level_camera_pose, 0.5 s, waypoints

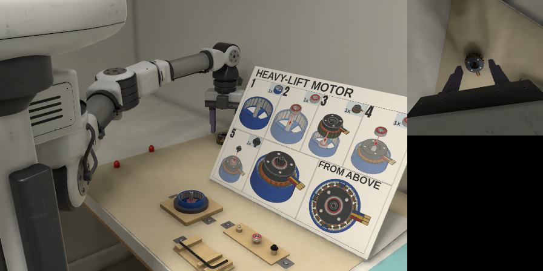R 63 427 1172, 0 100 -1, 96 -1 -27, 59. Base. Camera 1332, 0 36 93, 100 0 0
R516607543500600499596499473059 B500500500

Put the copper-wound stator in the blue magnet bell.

R516610543500600499596499473019
